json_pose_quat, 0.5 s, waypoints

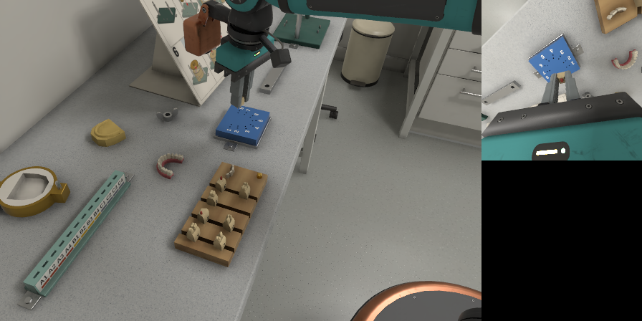R 631 -184 89, 8 -2 -100, 31 95 1, 14. Camera 430 401 522, 23 -68 -70, -94 -34 3
{"arm": {"position": [0.631, -0.184, 0.089], "rotation": [0.041, 0.157, 0.987, -0.003], "gripper": 0.014}}

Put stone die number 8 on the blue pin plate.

{"arm": {"position": [0.643, -0.224, 0.059], "rotation": [0.041, 0.037, 0.998, -0.001], "gripper": 0.009}}
